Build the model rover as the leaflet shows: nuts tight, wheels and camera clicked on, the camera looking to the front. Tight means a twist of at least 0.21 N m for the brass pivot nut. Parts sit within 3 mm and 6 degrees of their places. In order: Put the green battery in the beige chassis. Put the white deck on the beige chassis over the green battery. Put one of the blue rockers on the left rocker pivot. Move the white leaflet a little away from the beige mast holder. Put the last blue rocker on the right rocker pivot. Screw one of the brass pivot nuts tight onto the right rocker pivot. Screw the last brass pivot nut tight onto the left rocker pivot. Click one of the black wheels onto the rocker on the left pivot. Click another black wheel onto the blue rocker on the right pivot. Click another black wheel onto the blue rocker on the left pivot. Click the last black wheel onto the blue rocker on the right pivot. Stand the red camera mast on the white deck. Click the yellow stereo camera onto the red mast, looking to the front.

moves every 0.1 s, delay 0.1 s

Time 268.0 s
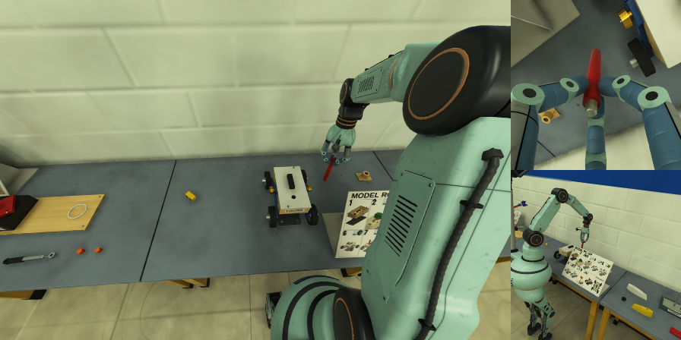C551 R575625356503599486452514586010t500483646i510506646m490506647e562521288

R447483468506497501500
R451487469506496501500
R459496473506496501500
R467505477505497502500
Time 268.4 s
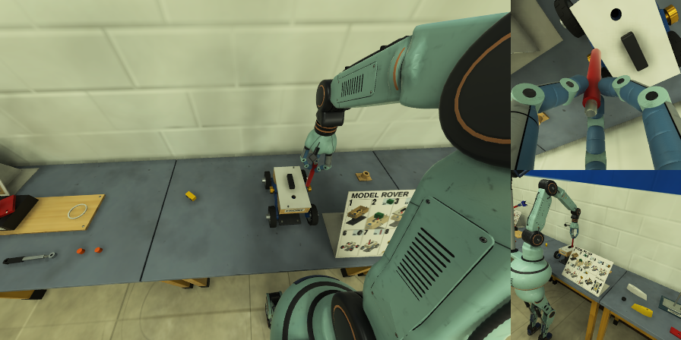C551 R550617341504600496447505585010t500483646i510506646m490506647e553510266

R479513485503498502500
R489516493
R496512498501499501500
R499504499
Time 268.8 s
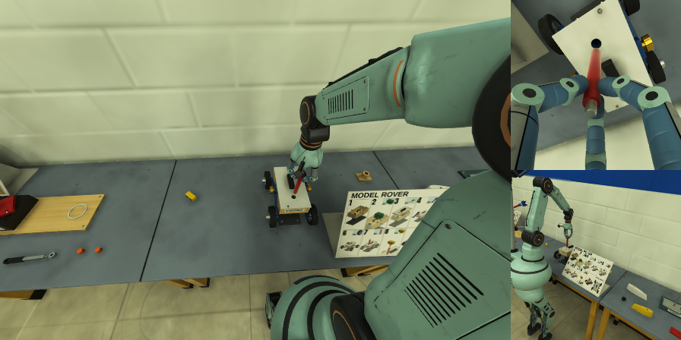C551 R542622335503600501445501583010t500483646i510506646m490506647e552509263

hold
hold
R500502499
R500504497
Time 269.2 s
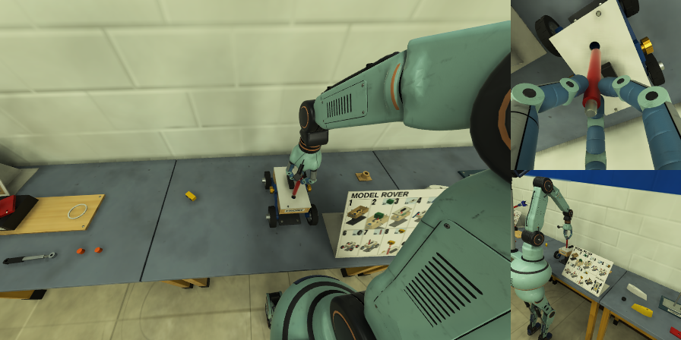C551 R542623335502600501444500583010t500483646i510506646m490506647e552509263

R499505496
R499505496
hold
R500501499
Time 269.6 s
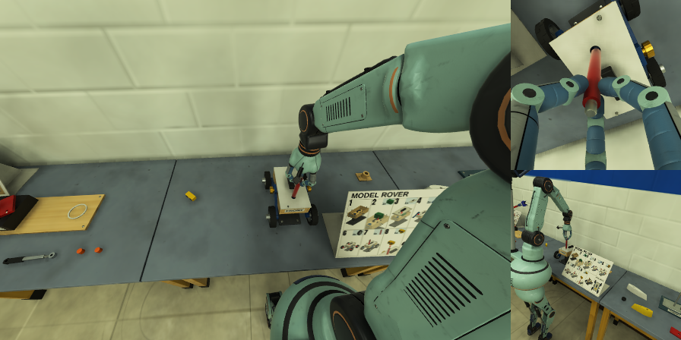C551 R542625333502600501444500583010t500483646i510506646m490506647e552509263

hold
hold
R500501499
R500502499
R500503500
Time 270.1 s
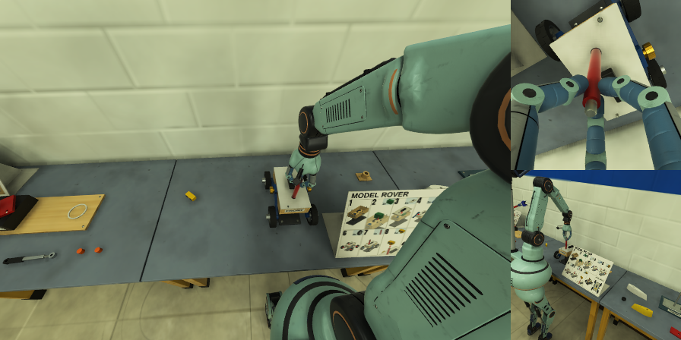C551 R542625333502600501444500583010t500483646i510506646m490506647e552509263

R500504500
R500505500
R500505500
R500505500
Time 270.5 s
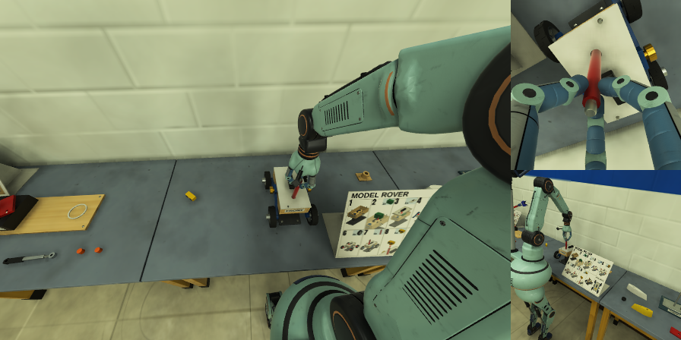C551 R542628333502600501444500583010t500483646i510506646m490506647e552510265

R500504500
Ri491494495
R500501500
hold
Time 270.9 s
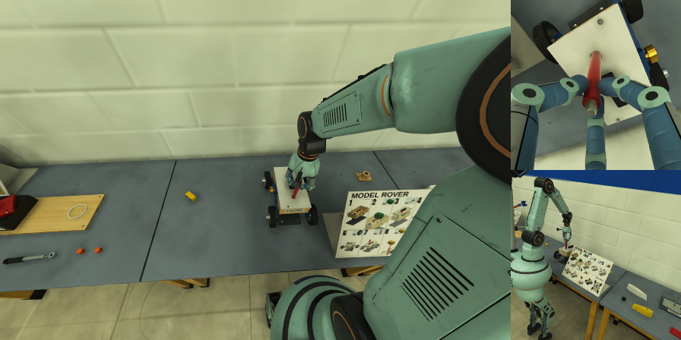C551 R542629333502600501444500583010t500483646i510505646m490506647e551510265

hold
R500504500
R500508500
R500509500
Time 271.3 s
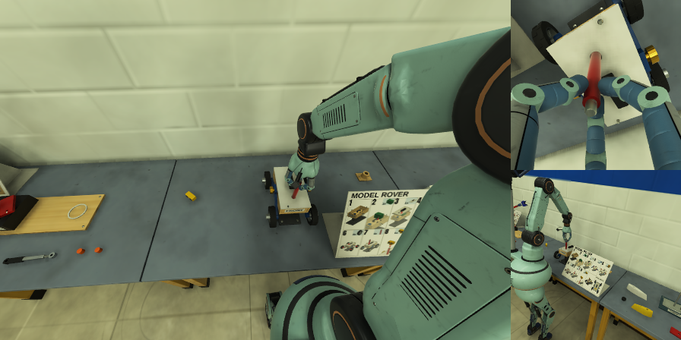C551 R542631333502600501444500583010t500483646i510505646m490506647e551510267

R500509500
R500509500
R500509499
R500509500
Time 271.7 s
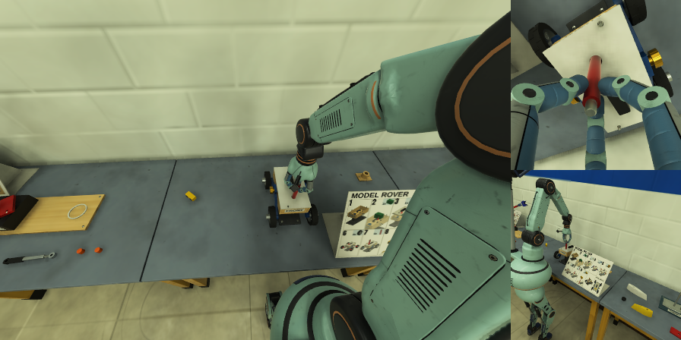C551 R542635333502600501444500583010t500483646i510505646m490506647e551511269

R500509500
R500507500
R500505500
R500503500
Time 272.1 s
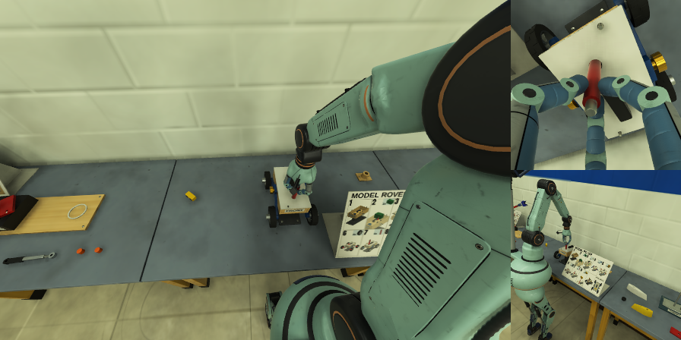C551 R542638333502600501444500583010t500483646i510505646m490506647e551512271

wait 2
Rt500505498i495497498m505496497
R500500499t500501500i499500500m501500500
Rt500498500i502501500m498501500
R500500500t500496500i504502500m497502500
Rt500489499i512506499m488506499
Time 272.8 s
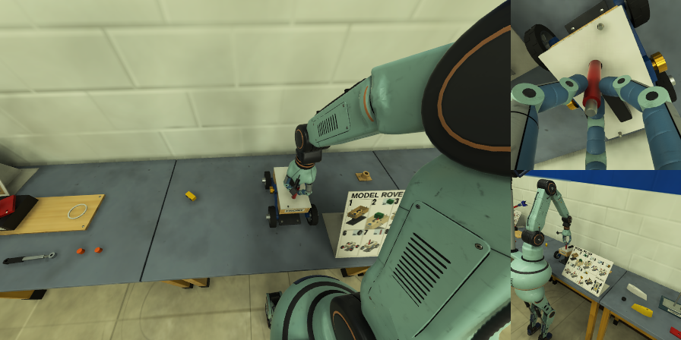C551 R542638333502600501444500583013t500482647i511506647m489507647e551512271

R500499500t500489500i512507500m488507500
Rt500496500i508505500m491505500
Rm497502500
hold
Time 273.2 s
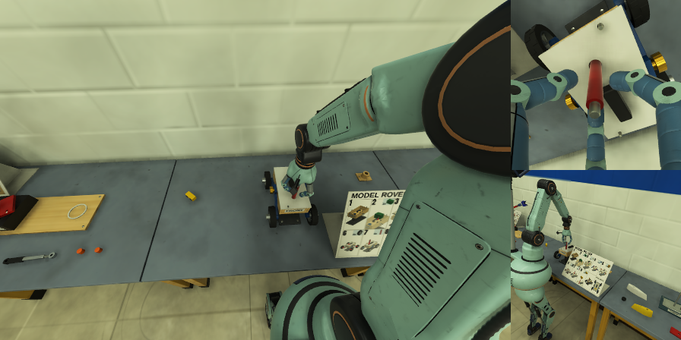C551 R542637333502600501444500583036t500472646i522513646m477513647e551512271

hold
R500487500t500493500i507504500m493504500
R498472500t500490500i509505500m491505500
R491462504501502501500t500492500
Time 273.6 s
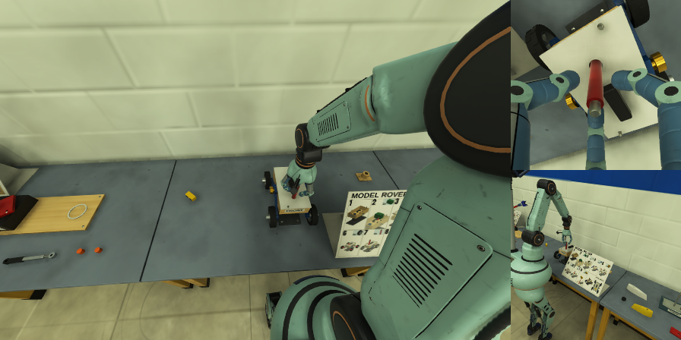C551 R542634333502600501444500583042t500470647i525514646m475515646e551511267

R482463510502504502500
R466478519504506503500
R452497525505509505500
R445511527505510506500
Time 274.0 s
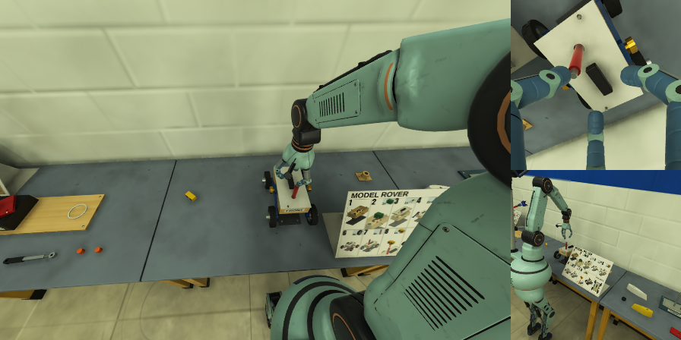C551 R531622339499600506450494587055t500465647i531518646m469518646e549510266

R444516525505510507500
R443519521504511508500
R442519519504512508500
R441520517503512508500
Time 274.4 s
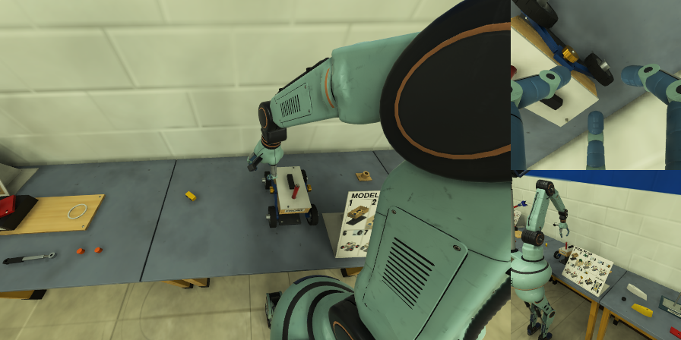C551 R510627348493599512463486592055t500464647i531518646m469518646e542514274

R442521516502512508500
R442522514500513507500
R442522512499513507500
R441524511497514506500
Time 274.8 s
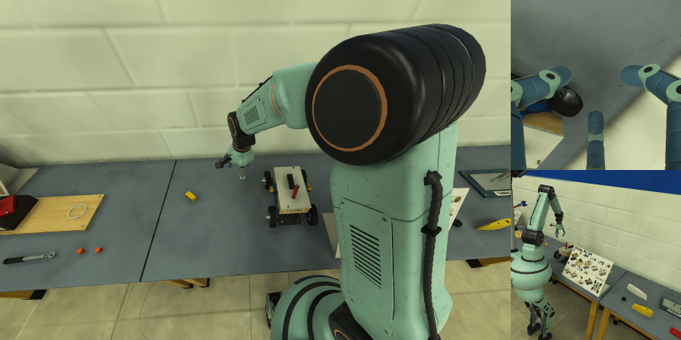C551 R481637356485598516485482597055t500464647i531518646m469518646e527525287

R442526509495515504500
R443528506494516502500
R443529504493518500500
R443529503492520498500
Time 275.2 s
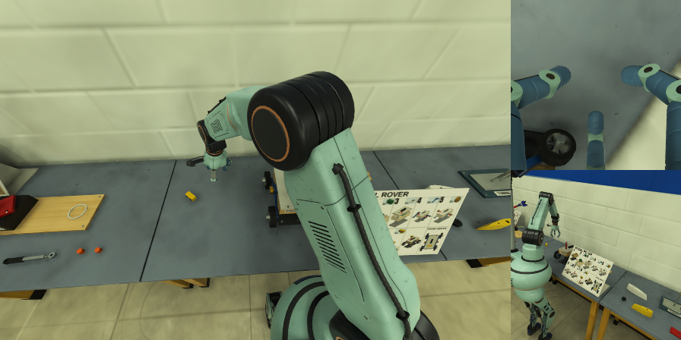C551 R456648359485598512509489599055t500464647i531518646m469518646e511541296

R444528501491522496500
R451524498493524495500
R458522496495523495500
R468523495496520496500
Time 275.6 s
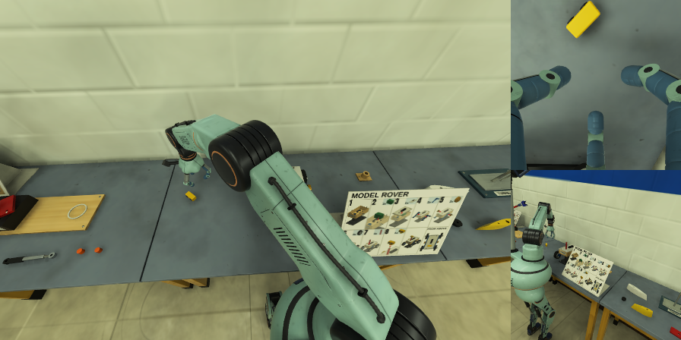C551 R434659358495600503541499591055t500464647i531518646m469518646e494566300

R477526495497516497500
R487524497499510499500
R494521498500504500500
R498512500
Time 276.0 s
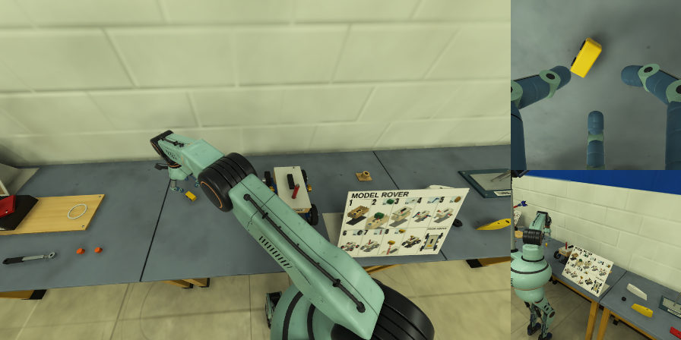C551 R426669356499600500559500581055t500464647i531518646m469518646e488581300

hold
hold
hold
R500510497500501499500
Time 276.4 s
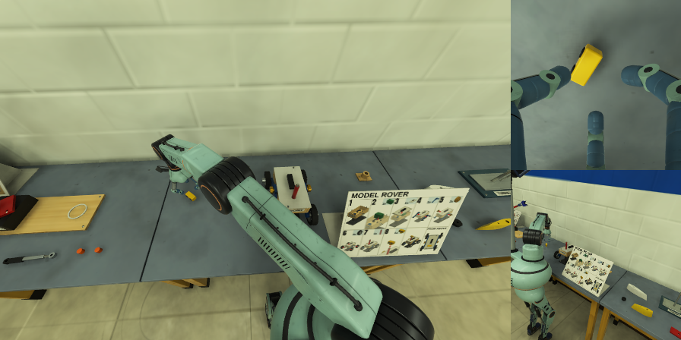C551 R426671356499600500559500581055t500464647i531518646m469518646e488582301

R501520495
R500524496
R500521498
R500517499
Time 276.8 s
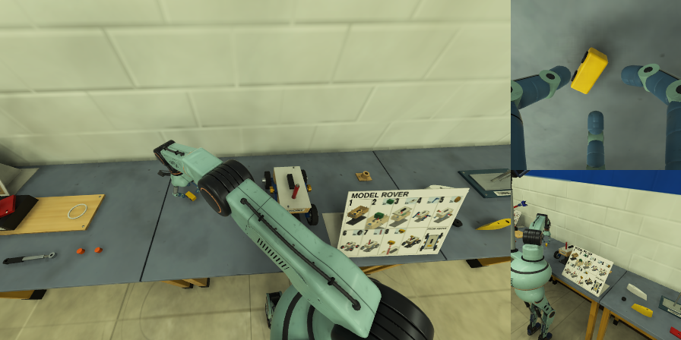C551 R426679355500600500559500580055t500464647i531518646m469518646e487587300

R500514500
R500511501
R500509500
R500505500
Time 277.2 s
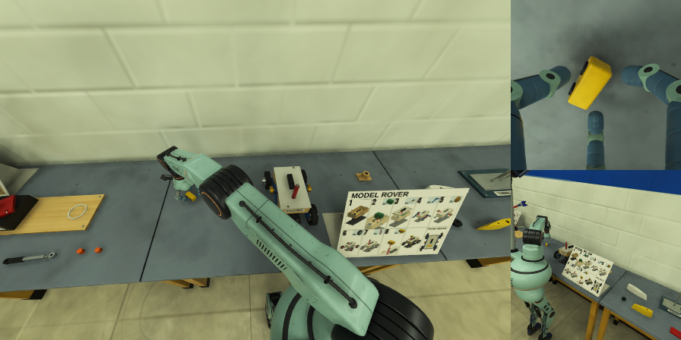C551 R426685355500600500559500580055t500464647i531518646m469518646e487590301

hold
hold
hold
Rt500512500i490494500m510494500
hold
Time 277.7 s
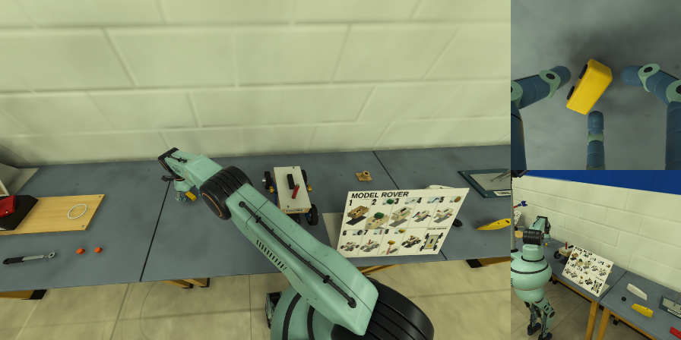C551 R426686355500600500559500580055t500465647i531518646m469518646e487591301

Rt500512500i490494500m510494500
Rt500511500i489494500m511494500
Rt500502499i498499499m502499499
Rt500505497i495496497m505496497
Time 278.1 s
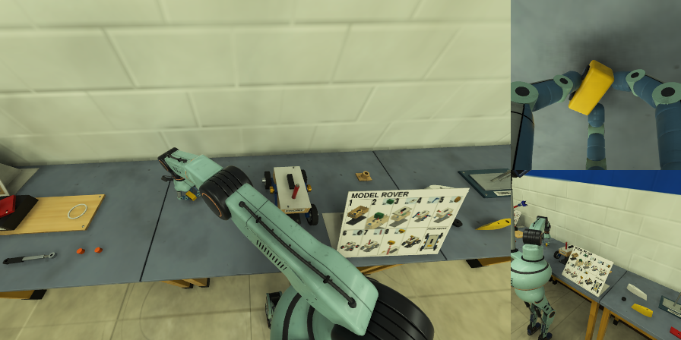C551 R426686355500600500559500581031t500477648i520513648m480513648e487591301

Rt500506496i496495496m505495496
Rt500509497i494494497m506493497
Rt500509497
Ri496494498m504494498
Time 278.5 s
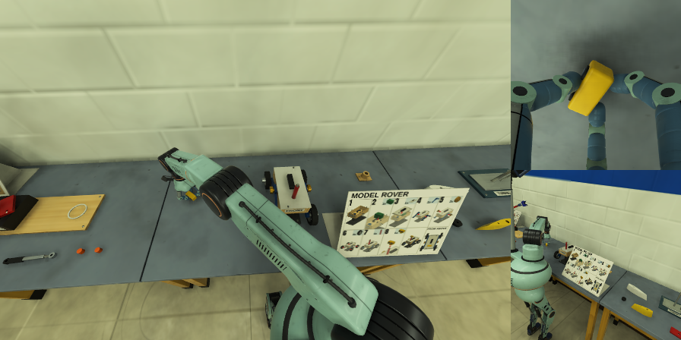C551 R426686355500600500559500581029t500476647i518512645m482512646e487591301

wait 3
Ri497494498m503493498
hold
hold
R500494500i494495497m506496497
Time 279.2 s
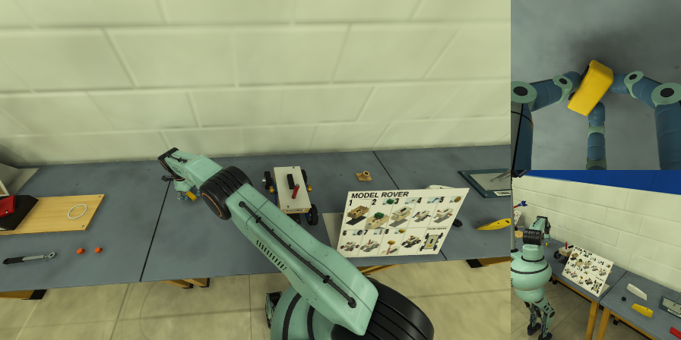C551 R426686355500600500559500581029t500476647i518512646m482511646e487591301

R500488500
R500482500
R500480499i497495498m503495498
R500478499
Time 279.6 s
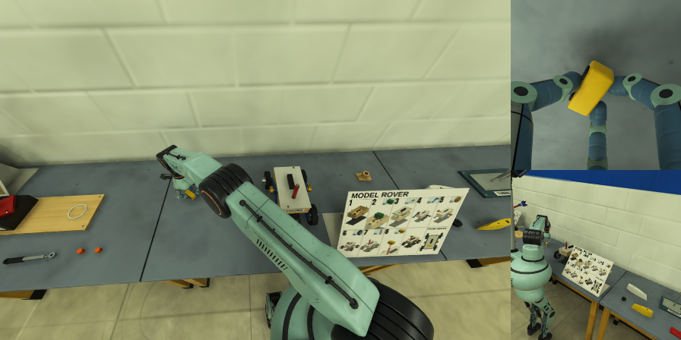C551 R426680355500600500559500581025t500477647i515512644m485512644e487585300

R501480500i499495499m501494499
R501487500
hold
R499499500
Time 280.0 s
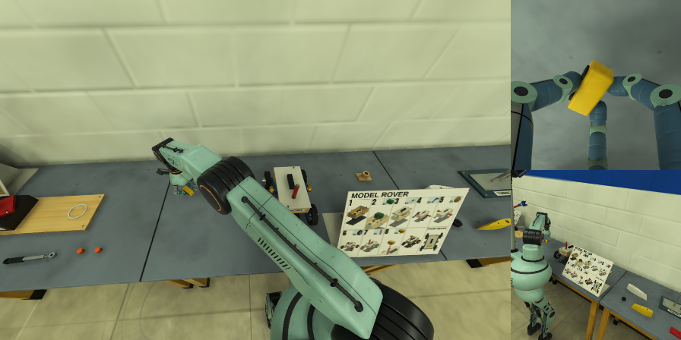C551 R426674355500600500559500581025t500476647i515512645m485512645e488581300

hold
R500500500
R502498500
R506489501499499499500i500494499m500493499
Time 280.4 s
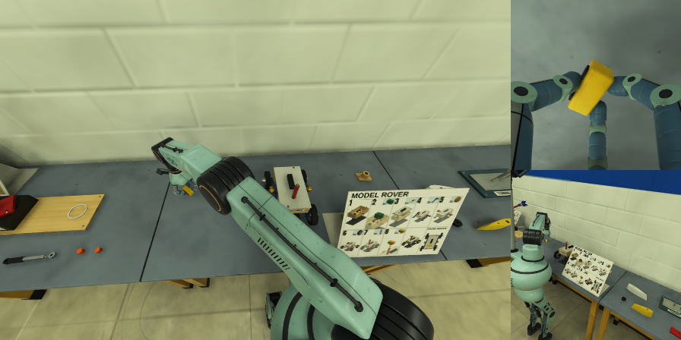C551 R426673355500600500559500581025t500476647i515512645m485512645e488581300

R514478502498497498500
R528474502496494498500i497495498m503495498
R542474501494491497500
R551476499493489497500
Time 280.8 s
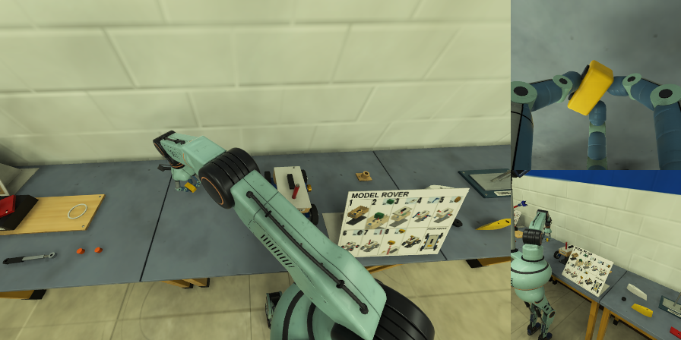C551 R433666355502600497555501583025t500476647i515512645m484511645e492573301

R556476497493488498500
R558476495493488499500
R557475494493489499500
R556474493493489500500
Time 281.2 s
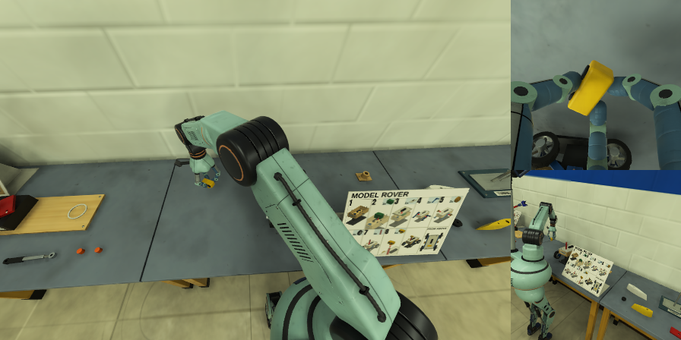C551 R456655354505599489541508591025t500476647i515512644m485512645e504554301

R555472492494489501500
R556472491495490502500
R556471491497491502500
R556472490498491503500
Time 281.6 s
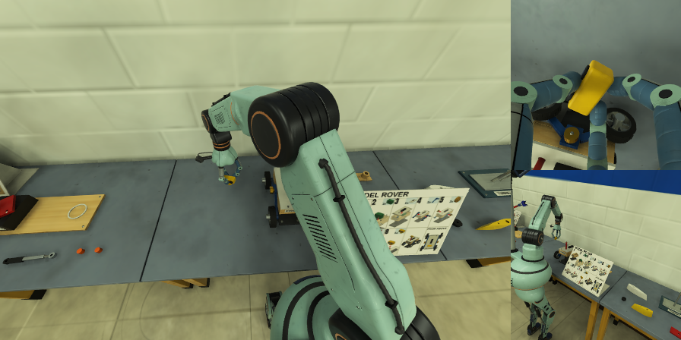C551 R483642350505598481524517596025t500476647i515512644m485512645e523534296

R556472490498492503500
R556472490500492503500
R555472490501492503500
R555471489503493503500
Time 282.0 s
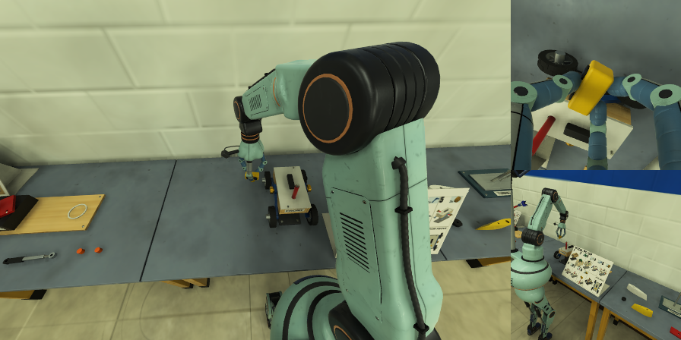C551 R507630345502598482511518598025t500476647i515512644m485512645e538521286

R555472488504493503500
R552475487505493503500
R548479488505493502500
R541488488505494501500
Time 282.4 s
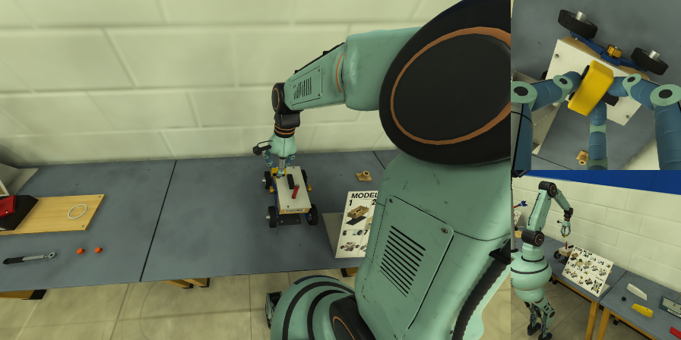C551 R527619341498599488501512599025t500476647i515512644m485512645e547514275

R534498489505495501500
R523508493504497500500
R512514496
R504511499
